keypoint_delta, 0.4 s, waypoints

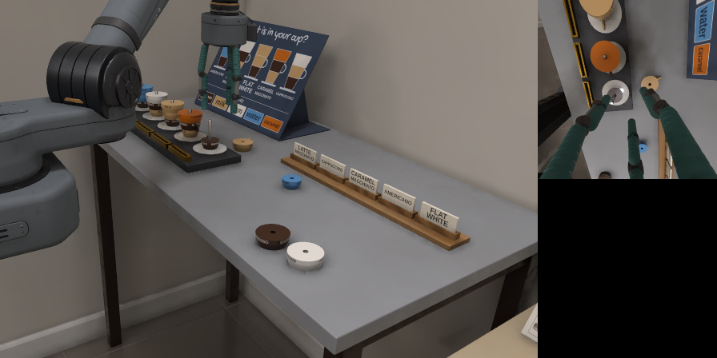R -91 317 1170, -1 100 0, 30 0 95, 66. Base. Camera 444, 2 39 92, 100 -5 0

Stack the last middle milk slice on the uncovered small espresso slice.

R521500521539500498464499505 B500500500
